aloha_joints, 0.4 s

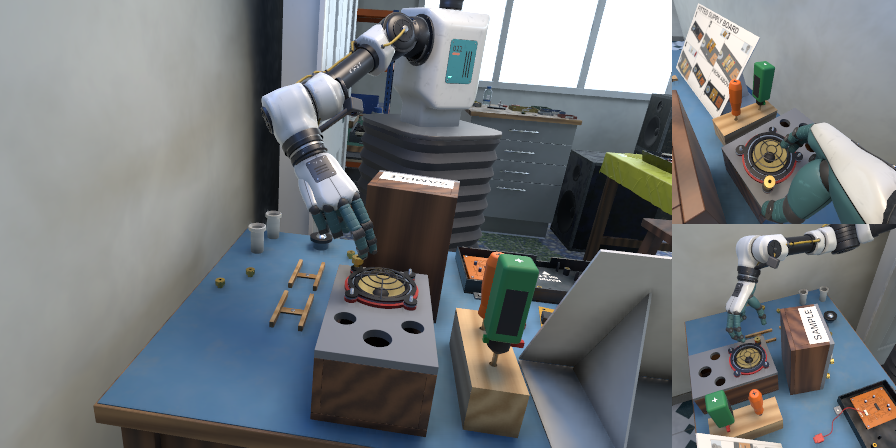R joints 22 56 78 75 -68 1, 509 -514 179, 4 38 -93, 100 -9 1, 76, tips 15 3 124, 23 93 126, 6 95 125, -10 41 66, -22 39 59. Torso joints 391. Base. Camera 1092 -833 456, -84 41 -36, 41 91 7
[0.392, 0.969, 1.364, 1.303, -1.190, 0.012, 0.79, 0.015, 0.003, 0.124, 0.023, 0.093, 0.126, 0.006, 0.095, 0.125, -0.010, 0.041, 0.066, -0.022, 0.039, 0.059, 0.391, 0.000, 0.000, 0.000]

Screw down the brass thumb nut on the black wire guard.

[0.552, 0.888, 1.233, 1.269, -1.390, -0.360, 0.43, 0.015, 0.023, 0.124, 0.023, 0.076, 0.126, 0.006, 0.076, 0.125, -0.010, 0.041, 0.066, -0.022, 0.039, 0.059, 0.391, 0.000, 0.000, 0.000]
